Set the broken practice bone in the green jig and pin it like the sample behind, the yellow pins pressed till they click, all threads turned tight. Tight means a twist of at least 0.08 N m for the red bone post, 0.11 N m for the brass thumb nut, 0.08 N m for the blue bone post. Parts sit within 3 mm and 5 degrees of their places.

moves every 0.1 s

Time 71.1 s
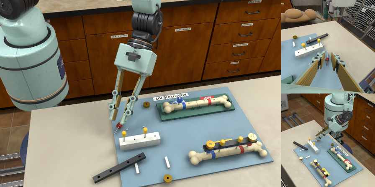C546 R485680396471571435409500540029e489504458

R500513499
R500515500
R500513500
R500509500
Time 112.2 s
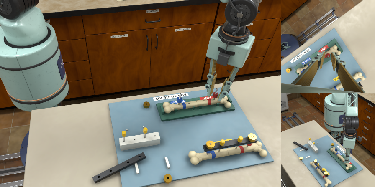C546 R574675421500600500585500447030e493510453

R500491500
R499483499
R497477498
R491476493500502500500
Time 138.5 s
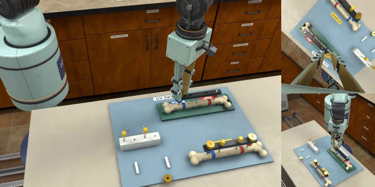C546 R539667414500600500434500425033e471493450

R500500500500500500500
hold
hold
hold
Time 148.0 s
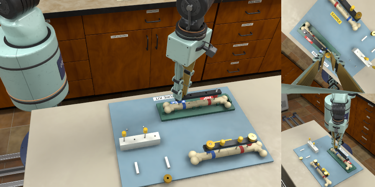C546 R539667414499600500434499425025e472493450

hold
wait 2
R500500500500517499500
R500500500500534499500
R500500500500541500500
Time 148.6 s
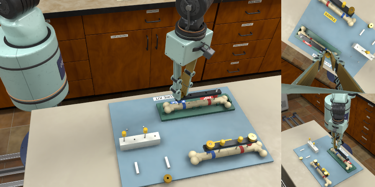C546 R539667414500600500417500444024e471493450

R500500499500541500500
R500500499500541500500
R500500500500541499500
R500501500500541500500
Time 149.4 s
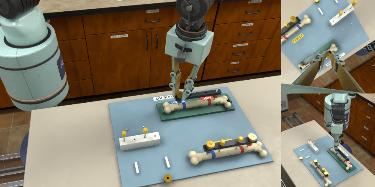C546 R539667414500600500415499553024e472493450

R500501500499541500500
R500501500500541499500
R500501499500541499500
R499501499500541500500
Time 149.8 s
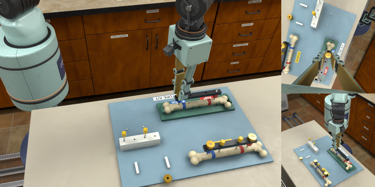C546 R539667414500600500469500595024e471493450

R500501500500541501500
R499501500499541500500
R500501500499541500500
R499500500500541500500
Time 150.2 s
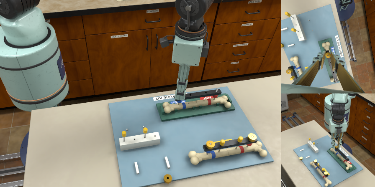C546 R539667414500600500523500597024e471493450

R500501499501540500500
R500500500500541500500
R500500500500541500500
R500500500500541500500
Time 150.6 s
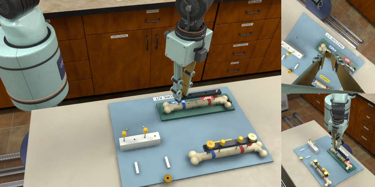C546 R539667414500600500575500566024e471493450

R500500500500541500500
R500500500500541500500
R500500500500541500500
R500500500500541500500
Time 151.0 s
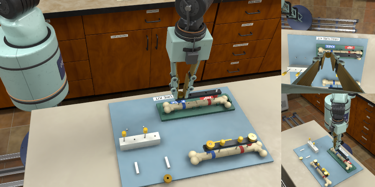C546 R539667414500600500599500511024e471493450

R500500500500541500500
R500501500500541500500
R500501500500541500500
R501500500500541500500
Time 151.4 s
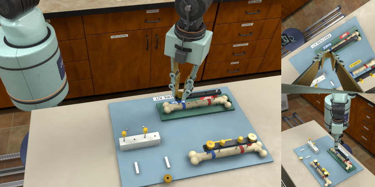C546 R539667414500600500584500445024e471493450

R501500500500541500500
R501501500500541500500
R500500500500541500500
R500500500500541500500
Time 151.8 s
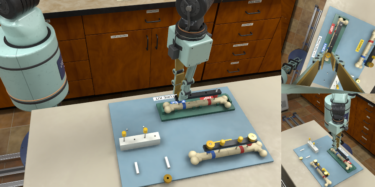C546 R539667414500600500536500407024e472493450

R500501500500541500500
R500501500500541500500
R500500500500532500510
R500500500500515500509
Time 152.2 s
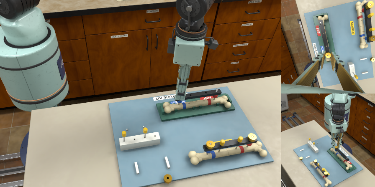C546 R539667414500600500480500402024e472493450

hold
R500500500500500500500
hold
hold
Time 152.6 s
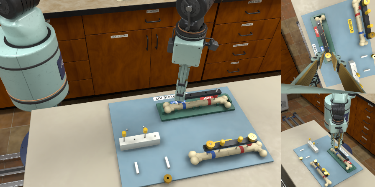C546 R539667414500600500477500403034e472493450

R500500500500490500500
R500500500500474500500
R500500500500463500500
R500501500500459500500
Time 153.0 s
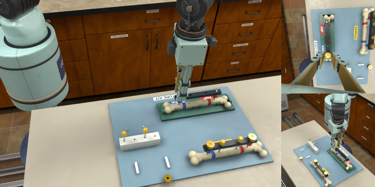C546 R539667414500600500509500400034e472493450

R500500500500458500500
R500500500500458500500
R500500500500459500500
R500500500500459500500
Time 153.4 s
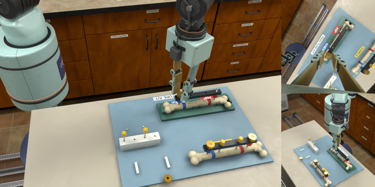C546 R539667414500600500566500425034e472493450

R500500500500459500500
R500500500500459500500
R500500500500459500500
R500500500500459500500
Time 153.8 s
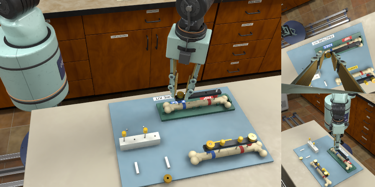C546 R539668414500600500597500477034e472493450

R500500500500459500500
R500500500500459500500
R500500500500459500500
R500500500500459500500
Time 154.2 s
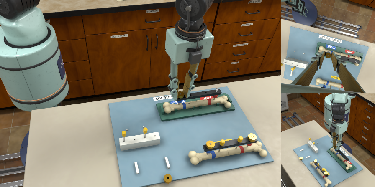C546 R539667414500600500593500538034e472493450

R500500500500459500500
R500500500500459500500
R500500500500459500500
R500500500500459500500
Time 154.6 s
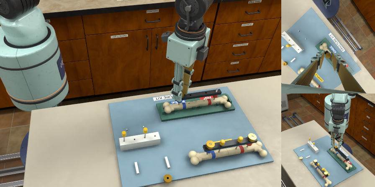C546 R539667414500600500560500580034e471493450

R500500500500459500500
R500500500500459500500
R500500500500458500500
R500500500500458500500
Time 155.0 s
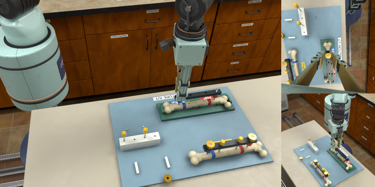C546 R539668414500600500494500600034e471493450

R500500500500459500500
R500500500500459500500
R500500500500459500500
R500500500499459500500
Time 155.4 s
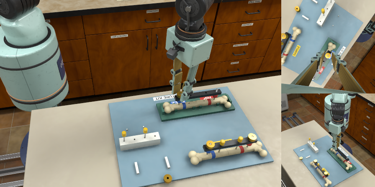C546 R539667414500600500443500582034e471493450

R500500500499459500500
R500500500500459500500
R500500500500459500500
R500500500500459500500
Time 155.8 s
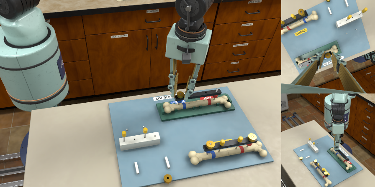C546 R539668414500600500404500527034e471493450

R500500500500459500500
R500500499500459500500
R500500500500459500500
R500500501500459500500
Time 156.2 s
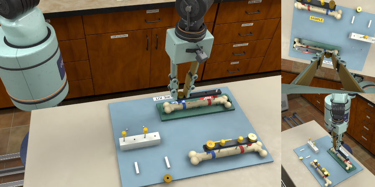C546 R539667414500600500406500465034e471493450

R500500500500463500500
R500500500500478500500
R500500500
hold
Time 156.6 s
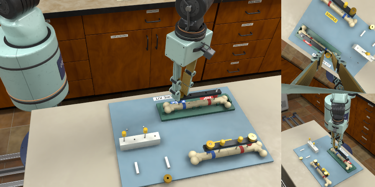C546 R539667414500600500424500435034e471493450

R500500500500500500483
R500500500
hold
hold
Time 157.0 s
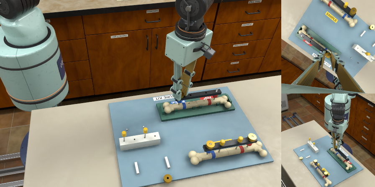C546 R539667414500600500424500435024e471493450

hold
hold
hold
R500500500500500500490
hold
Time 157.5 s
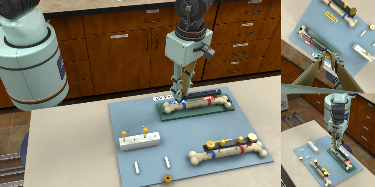C546 R539667414500600500424500435023e471493450

hold
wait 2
R500500500500517500500
R500500500500534500500
R500500500500541500500
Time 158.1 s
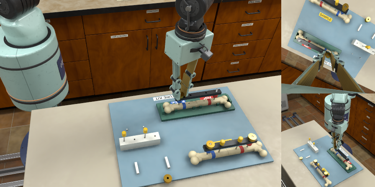C546 R539667414500600500410500456023e472493450

R500500500500540500500
R500500500500540500500
R500500500500540500500
R500500500500541500500
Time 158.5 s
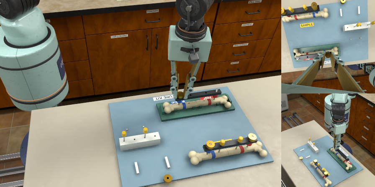C546 R539667414500600500400500507023e472493450

R500500500500541500500
R500500500500540500500
R500500500500540500500
R499500499500540500500
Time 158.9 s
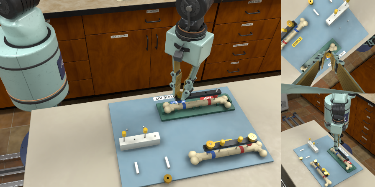C546 R539667414500600500427500569023e472493450

R499500499500538500500
R500500500500529500500
R500500500500519500500
R500500500500514500500
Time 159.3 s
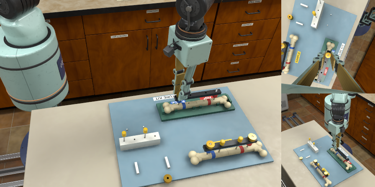C546 R539667414500600500464500593023e472493450

R500500500500514500500
R500500500500514500500
R500500500500513500500
R500500500500513500500
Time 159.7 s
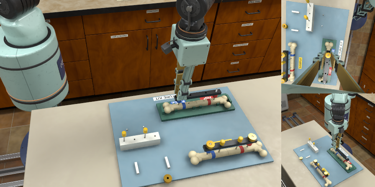C546 R539667414500600500484500599023e472493450

R500500500500513500500
R500500500500514500500
R500500500500514500500
R500500500500513499500
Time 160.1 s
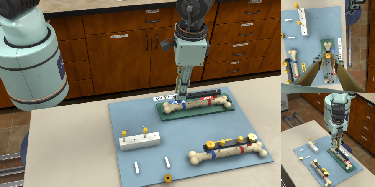C546 R539668414500600500504500600023e472493450

R500500500500513499500
R500500500500514500500
R500500500500514500500
R500500500500519500500
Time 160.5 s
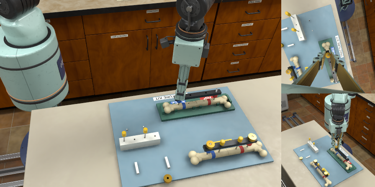C546 R539668414500600500522500598023e472493450

R500500500500527500500
R500500500500531500500
R500500500500532500500
R500500500500532500500
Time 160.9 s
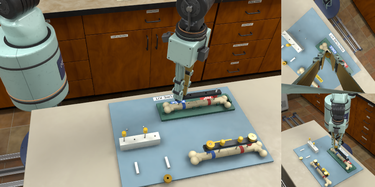C546 R539668414500600500563500578023e472493450

R500500500500531500500
R500500500500525500500
R500500500499517500500
R500500500500494500500
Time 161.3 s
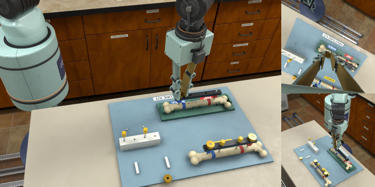C546 R539668414500600500586500551023e472493450

hold
hold
hold
hold
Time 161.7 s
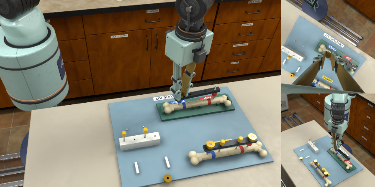C546 R539667414500600500581500559023e472493450

R500500500500513500500
R500500500500526500500
R500500500500531500500
R500500500500532500500
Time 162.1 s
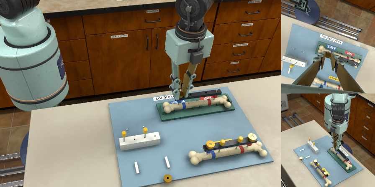C546 R539667414500600500594500533023e472493450

R500500500500532500500
R501500500500532500500
R501500501500533500500
R500500501500531500511
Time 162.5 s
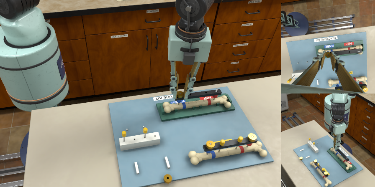C546 R539667414500600500599500487025e472493450

R501500501500520500500
hold
hold
hold
hold
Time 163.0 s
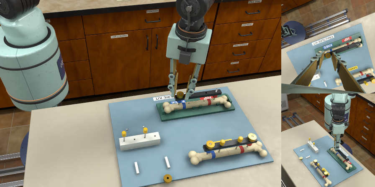C546 R540667415500600500595500470036e472493450

R499497499
R499492498
R498489494500497500500
R497489487500494500500
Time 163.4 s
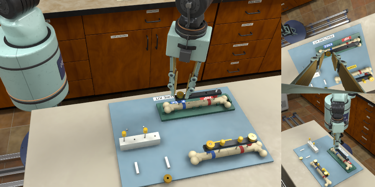C546 R539664413500600500596500473036e470492450

R495494475500490500500
R493500465500486500500
R492507457500483500500
R490511453499481500503
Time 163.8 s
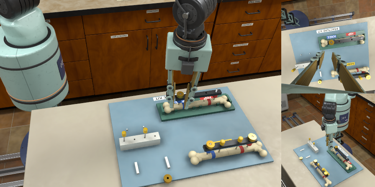C546 R536665397500600501600500494036e468493442

R490513450499479500500
R490513450499479500500
R490513450499480500500
R489513451498480500500
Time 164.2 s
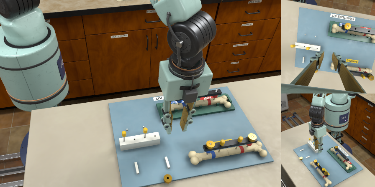C546 R531670376500600502597500525039e468500428

R489513451498480500500
R490513450498480500500
R490513451498480500500
R491513454498481499500
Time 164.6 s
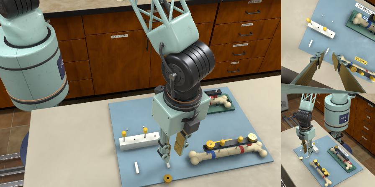C546 R527676355500600502585499553039e467508415

R491513461498484499500
R493513469498488500500
R497510482498493500500
R499506491498497500500
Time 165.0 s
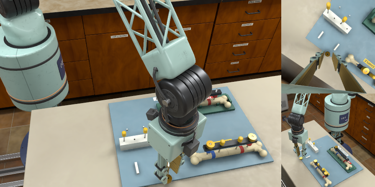C546 R524680344500600502575499566039e466515406

R500503497498499500500
hold
R500500501
hold
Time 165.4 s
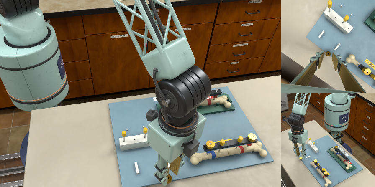C546 R524681344500600500575500566039e466515406

hold
hold
R500503500
R500507500
R500511500
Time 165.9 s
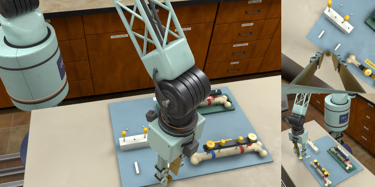C546 R524682344500600500575500566039e466516406

R500513500
R500511500
R500507500
R500503500
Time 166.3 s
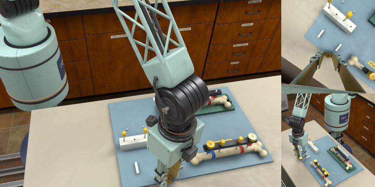C546 R524687344500600500575500566039e468518404

hold
R500500500500500500477
hold
R500500500
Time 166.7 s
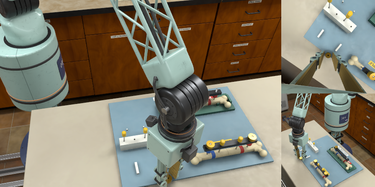C546 R524687344500600500575500566035e468518404

hold
hold
hold
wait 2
R500496500
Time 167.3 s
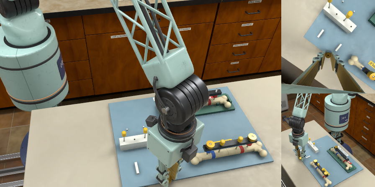C546 R524687343500600500575500566024e468518404

R500491501500499500500
R503485505500494500500
R507483510500488500500
R512483518500479500500
